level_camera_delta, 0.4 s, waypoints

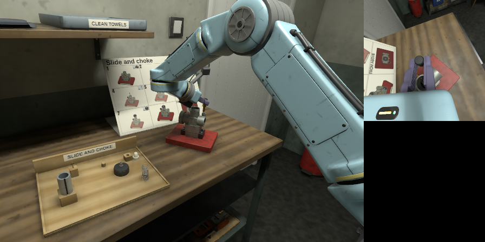R 98 265 749, 73 50 47, 54 1 -84, 15. Base. Camera 420, 2 42 91, 100 -6 0

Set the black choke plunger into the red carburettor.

R500509500499500499485 B500500500
